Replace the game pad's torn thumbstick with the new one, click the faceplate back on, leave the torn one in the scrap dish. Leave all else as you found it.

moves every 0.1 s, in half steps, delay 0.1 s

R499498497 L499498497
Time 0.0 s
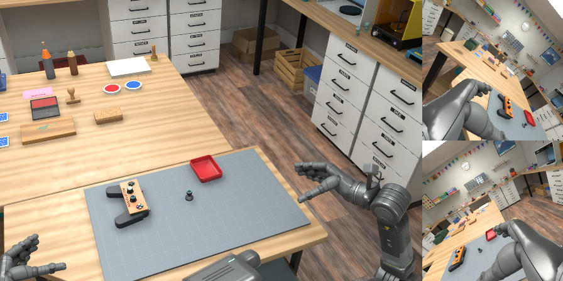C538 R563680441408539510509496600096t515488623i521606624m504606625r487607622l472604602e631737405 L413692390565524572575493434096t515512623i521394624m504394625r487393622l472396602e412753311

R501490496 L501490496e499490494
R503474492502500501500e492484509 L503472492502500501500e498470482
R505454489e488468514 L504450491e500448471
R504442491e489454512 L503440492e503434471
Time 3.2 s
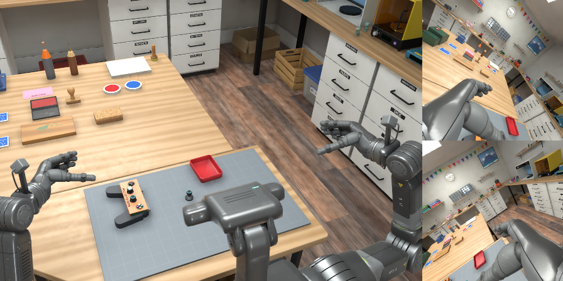C538 R578661464412539526527497596096t515488623i521606624m504606625r487607622l472604602e636719419 L422673442578524558561493421096t515512623i521394624m504394625r487393622l472396602e406728353

hold
R495498497499498502500
R488496496497496505500
R475494495495490511500
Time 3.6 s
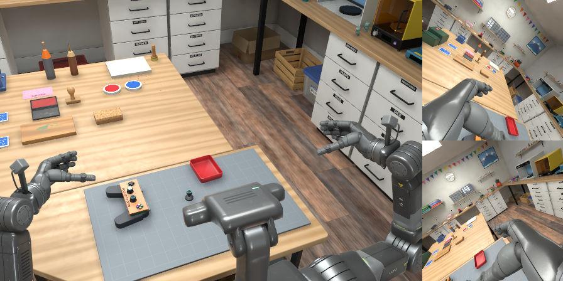C538 R578661463411538526526497596096t515488623i521606624m504606625r487607622l472604602e636719419 L422673442578524558561493421096t515512623i521394624m504394625r487393622l472396602e406728353

R461492490491484516500
R448492484487480523500
R437488478481474528500
R429484473475468536500e488506514
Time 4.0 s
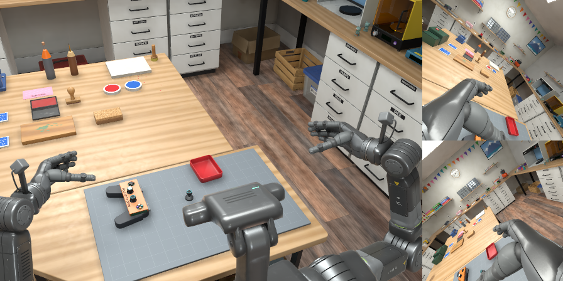C538 R568659460404526510513509599096t515488623i521606624m504606625r487607622l472604602e635719420 L422673442578524558561493421096t515512623i521394624m504394625r487393622l472396602e406728353

R423480467466464542500e487506515
R421478460457460545500e484506516
R419472452447456549500e484504516
R423466449436452551500e483504517
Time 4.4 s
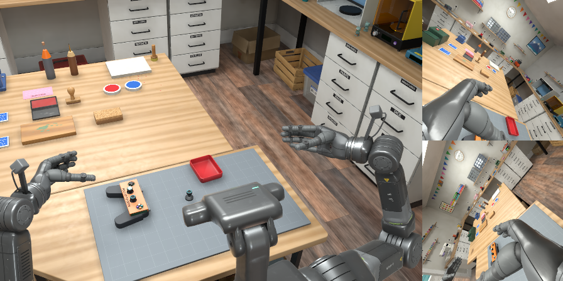C538 R554655453401499484485532593096t515488623i521606624m504606625r487607622l472604602e633719422 L422673442578524558561493421096t515512623i521394624m504394625r487393622l472396602e406728353

R429462448424448550500e481504521 L499500497
R435456453411446548500e482504522
R444454459398442546500
R450452473386440543500
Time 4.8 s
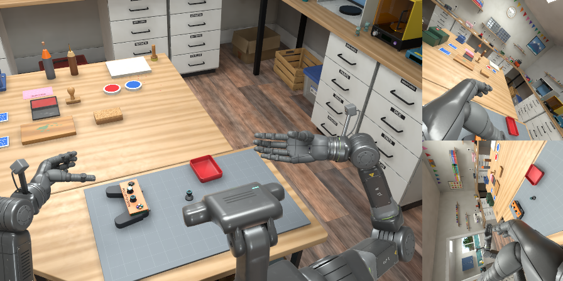C538 R540644442423446466436563544096t515488623i521606624m504606625r487607622l472604602e629720427 L422673442578524558561493421096t515512623i521394624m504394625r487393622l472396602e406728353

R456454489377438537500
R457462507367436530500
R453474526360434523500
R446488543352432517500e477498523
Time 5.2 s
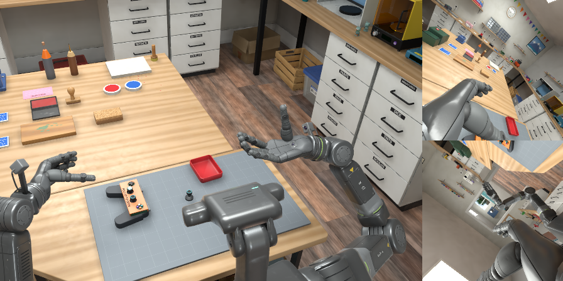C538 R533636444445416497421553468096t515488623i521606624m504606625r487607622l472604602e626720431 L422673442578524558561493421096t515512623i521394624m504394625r487393622l472396602e406728353

R441502557347432514500e477494523
R435520567342434508500
R431536569346438505500
R425552567347442504500
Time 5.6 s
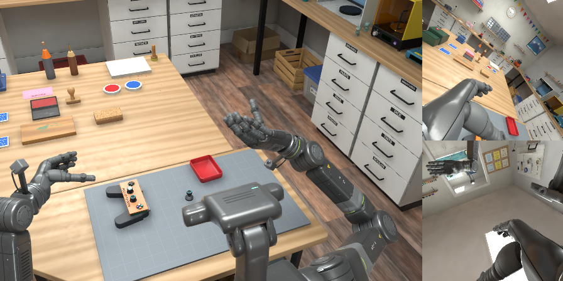C538 R518640460437448557454466418096t515488623i521606624m504606625r487607622l472604602e619719437 L422673442578524558561493421096t515512623i521394624m504394625r487393622l472396602e406728353

R423566559351448502500
R423576544357454499500
R423586527362460492500
R426592509370466488500
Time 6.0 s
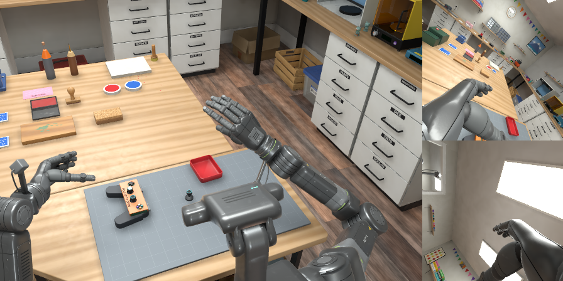C538 R504655470418503557473410466096t515488623i521606624m504606625r487607622l472604602e615718441 L422673442578524558561493421096t515512623i521394624m504394625r487393622l472396602e406728353

R431596494379474485500
R439598480387478480500e469490520
R448598466396482475500e475484519
R459592457406486471500e478480519
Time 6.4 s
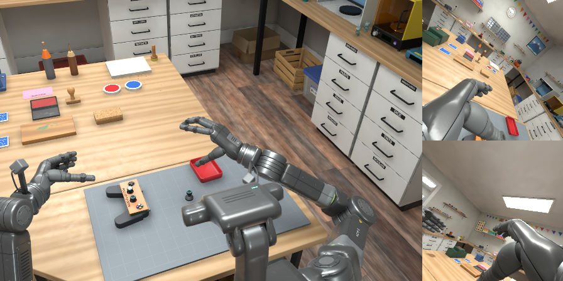C538 R489679466415550513460420544096t515488623i521606624m504606625r487607622l472604602e607715446 L422673442578524558561493421096t515512623i521394624m504394625r487393622l472396602e406728353

R469588450416490471500e477484516
R479578446424494469500e478484514
R487570445434496469500e479484512
R494560449446496470500e482486512
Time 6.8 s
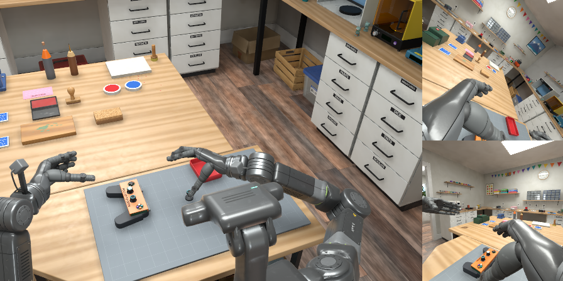C538 R484694456425564481445458572096t515488623i521606624m504606625r487607622l472604602e604713448 L422673442578524558561493421096t515512623i521394624m504394625r487393622l472396602e406728353

R499550456455498474500e486488510
R502538462464500478500e487490508
R504528469472500481500e488492506
R504520476480500486500e492494504
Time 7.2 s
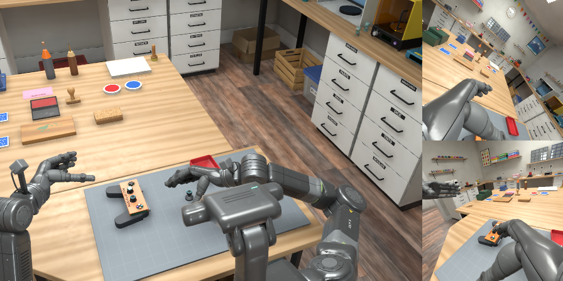C538 R484705446438567458440494580096t515488623i521606624m504606625r487607622l472604602e600710450 L422673442578524558561493421096t515512623i521394624m504394625r487393622l472396602e406728353

R504510488490500493500
R502502494
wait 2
R501498498
hold
R502496497
hold
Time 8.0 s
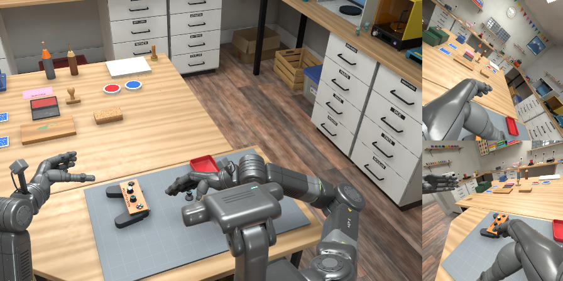C538 R485707444440567456440500580096t515488623i521606624m504606625r487607622l472604602e600710451 L422673442578524558561493421096t515512623i521394624m504394625r487393622l472396602e406728353

hold
R501498498498500499500
hold
hold
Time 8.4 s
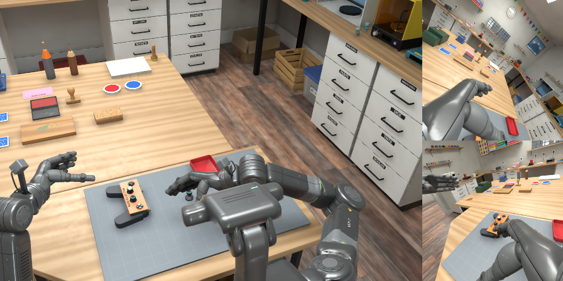C538 R485707444440567455440500580096t515488623i521606624m504606625r487607622l472604602e600710451 L422673442578524558561493421096t515512623i521394624m504394625r487393622l472396602e406728353

hold
Ri501500500r500492501l500499501
Ri502500500m501500500r500462496l502480507
Ri502500500m502500500r502437471l505448498
Rm502500500r502447450l507438471
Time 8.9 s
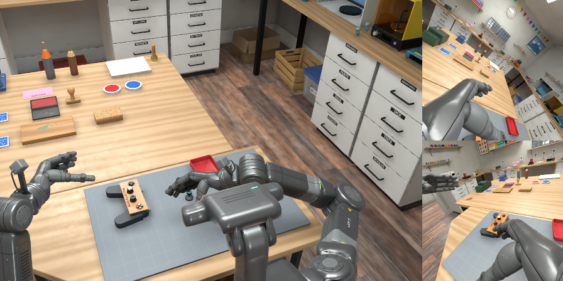C538 R485707444441567455440500580096t515488623i522605624m504606625r487592623l472599605e600710451 L422673442578524558561493421096t515512623i521394624m504394625r487393622l472396602e406728353

Rr502475452l505460452
Rr501496474l502487464
Rl500500483
Rr500500498
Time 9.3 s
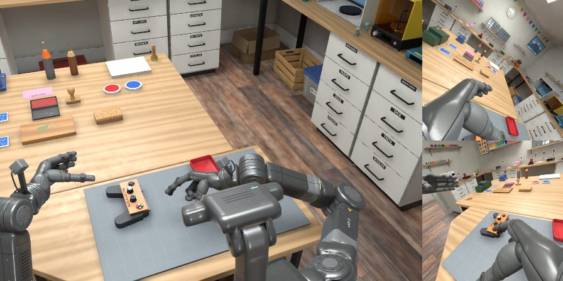C538 R485707444441567455440500580096t515488623i523606624m506606625r490540568l478538564e600710451 L422673442578524558561493421096t515512623i521394624m504394625r487393622l472396602e406728353

Rr500500498l500501497 Lm500501500
Rl501501499 Li498500500m500515500r500508501l500501501
Rl501501499 Li496500500m500547485r500538496l502520507
Li495500500m501555465r502563471l505552498
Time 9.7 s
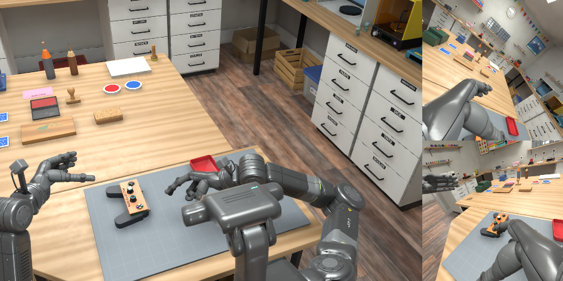C538 R485707444441567455440500580096t515488623i523606624m506606625r490540566l478539560e600710451 L422673442578524558561493421096t515512623i521394624m504398625r487395622l472396602e406728353

Lm502541453r502553450l507562471
Li498500500m502517465r502525452l505540452
Lr501504474l502513464
Ll500500483
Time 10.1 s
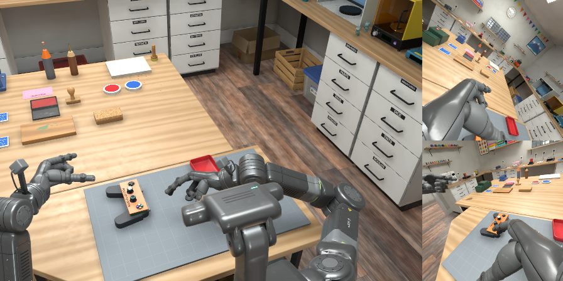C538 R485707444441567455440500580096t515488623i523606624m506606625r490540566l479539560e600710451 L422673442578524558561493421071t515512623i516396624m506456580r489460576l479462578e406728353

Lr500500498
R499498502503496499500t500505501i500491501m500494500 L503500499499500502500t500495501i500505501m500500499r500500498l500499497
R491500506508490498500t500511501i500487501m500489500 L506506499498500503500t500489501i500511501
R481500514512484496500t500508501i501493500m500488500 L509512501497500505500t500488501i500512501
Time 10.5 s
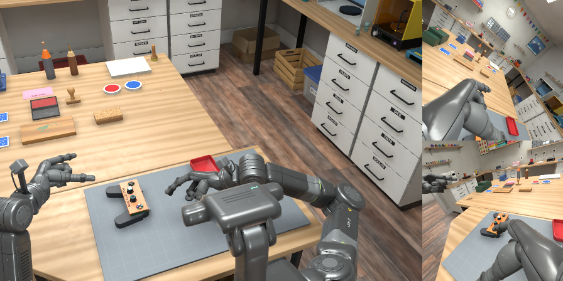C538 R485707444441567455439500579096t515489623i523603625m506605625r490540566l479539560e600710451 L422673442578524558561493421070t515511623i515396624m506457575r490460567l478462561e406728353

R474502521518476495500t500506500i501496500m500495500 L512518501495498507500t500487500i500513500
R467502526521470495500t500501500i500499500 L515524503493498510500t500489500i500506500
R465502529523468494500t500510501i500494501m500497500r500500499l500500499 L519532504492498512500t500494500i500506500
R464502528523468494500t500503500i500499500m500498500r500501500l500499500 L523536506491500513500t500496500i500505500
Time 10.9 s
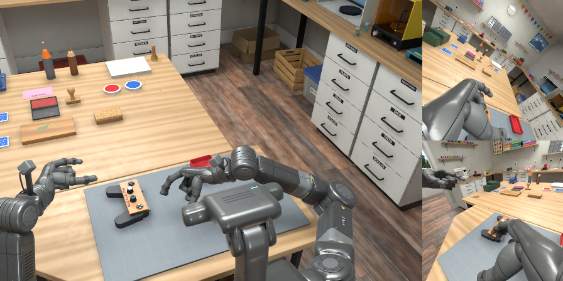C538 R480708448450574454428494569081t515498624i524593625m506595625r490540566l479539560e593710453 L424677443576530558562493422046t515495624i516412625m506457574r490460566l478461560e406728353

R465504527523468494500t500508501i500497500m500496500 L523538506490498515500t500487500i500515500m500500498r500500498l501500498
R465502527523466494500t500498500i500502500m500499500r500500501 L525540505490498518500t500496500i500504500m500499500r500499500l501500500
R465504527523466494500 L525542505490498518500t500501500i500497500m500500501r500500501
R465502527523468494500m500501500l500501500 L525542505490498515500m500500501r500500501l500500501
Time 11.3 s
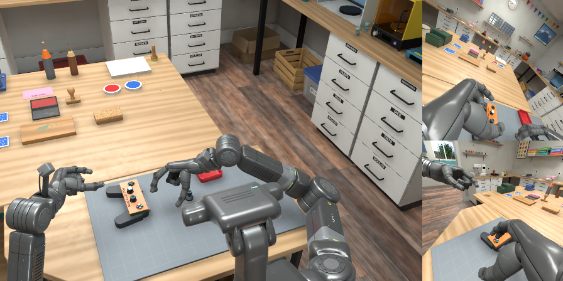C538 R472709455466583457412488546073t515504625i524592626m506592625r490540566l479538560e579708456 L429687444571543556564495423032t515486624i515421625m506456573r490460565l479461559e407730352

R464504528525468495500t500498499 L525542505490498515500
R464502528525468495500 L527542507489498516500
R465504527523468494500 L527542507489498516500t500501500
R466502525523468494500 L527542507489498516500
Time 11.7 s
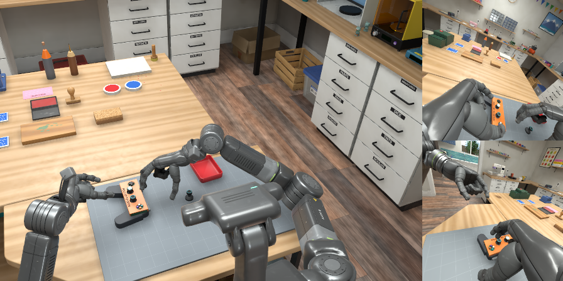C538 R466711460477590464404486526076t515501624i524593626m506592625r490540566l478539560e569706457 L433695445566553554565496424039t515490624i515416625m506456574r490460566l479461560e407731352

R466504525523466494500 L527542507490498515500
R465504527526466494500 L527542507490498515500
R465504527526468494500 L527542507489498516500
R466504525523468494500 L525540505489498516500
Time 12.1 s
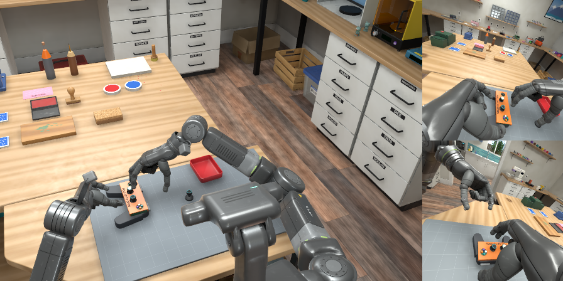C538 R459712466488596474401488500077t515501624i524593626m506592625r490540566l478539560e555700456 L437705447559563550567497426040t515491624i515416625m506456574r490460566l479461560e408732353

R467504526523468494500 L524536507491498516500
R467504526523468494500 L523534506491498513500
R467504526525468495500 L519528504493500510500
R471504521521472495500 L515522503494500508500
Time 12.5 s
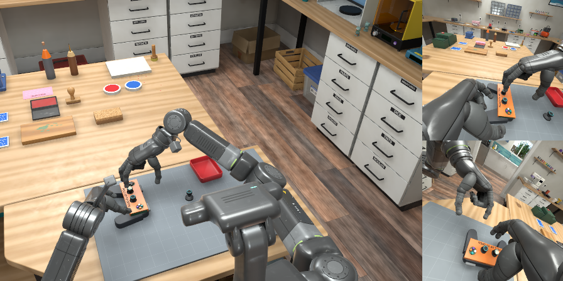C538 R452714473497599490404495474077t515501624i524593626m506592625r490540566l478539560e537691450 L442714449550573546568499427040t515491624i515416625m506456574r490460566l479461560e410733355

R480502515517478497500 L513518502495500507500
R489500509511486498500 L509510501
hold
L504498501499500502500
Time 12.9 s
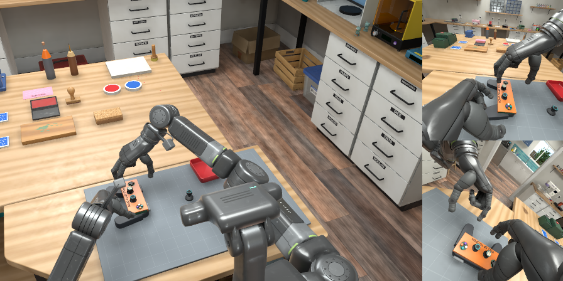C538 R447715476500600499408500461077t515501624i524593626m506592625r490540566l478539560e528686445 L444718449548576544568500427040t515491624i515416625m506456574r490460566l479461560e411733356

hold
hold
L501498498
hold
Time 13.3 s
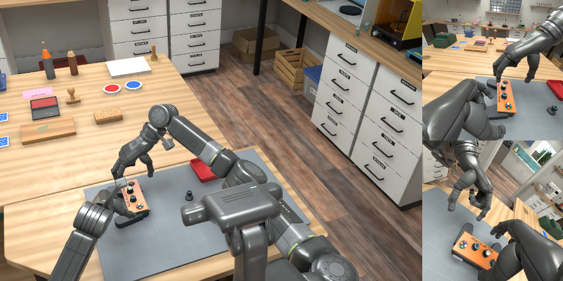C538 R447715477500600500408500461077t515501624i524593626m506592625r490540566l478539560e528686445 L444718449547577544568500427040t515491624i515416625m506456574r490460566l479461560e411733356

L502496497
hold
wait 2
R503510492t500504500i500499499m500497500 L507514505
R500526486i500497499m500496500 L508534513
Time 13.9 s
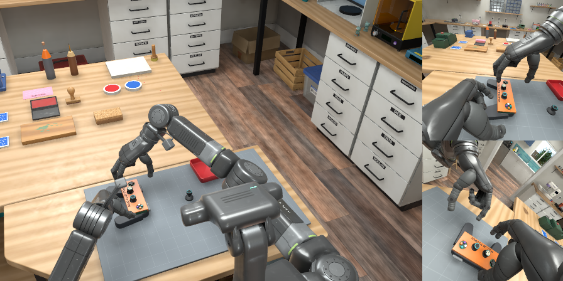C538 R447715476500600500408500461075t515502624i524592626m506592625r490540566l478539560e528686445 L444718449547576544568500427040t515491624i515416625m506456574r490460566l479461560e411733356

R499548477i500496500 L511556520
R497558476t500508501m500497500r500500499l500500499 L510564521
R498562479t500501500m500499500l501500500e518542510 L510562514502498501500
R499554487 L507546505
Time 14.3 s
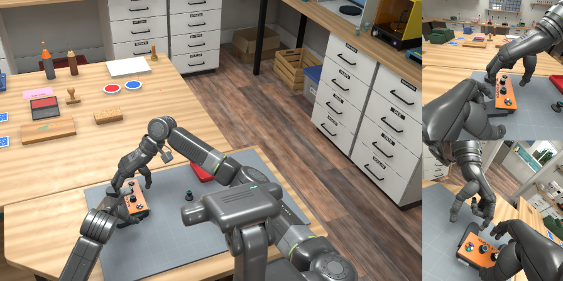C538 R446725473500600500408500461066t515508625i524589625m506588625r490540566l478539559e531694447 L445729453547577544568500427040t515491624i515416625m506456574r490460566l479461560e413738355

R502544494 L504524498
R502534497 L501508498500500500500
R503518499
hold
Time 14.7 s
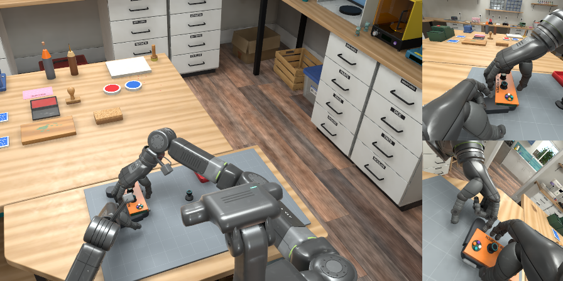C538 R446734472500600500408500461068t515506624i524588626m506588625r490540566l479539560e534700448 L446734453547576544569500427040t515491624i515416625m506456574r490460566l479461560e415741352

hold
hold
Rt500506500i500496500m500495500 L504500498
L504504498
Rt500506500i500496500m500495500 L505510496
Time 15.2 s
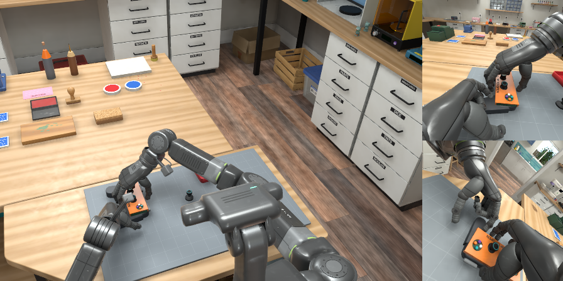C538 R446734472500600500408500461060t515510624i524585626m506584625r490540566l479539560e534700448 L446734453547576544569500427040t515491624i515416625m506456574r490460566l479461560e415741352

Rt500505500i500495500m500495500 L503512495
Rt500504500m500495500 L503514495i499500500
R501500498500498500500t500499500i500495500m501500500 L504516498i498501500
Rt501510500m500495499
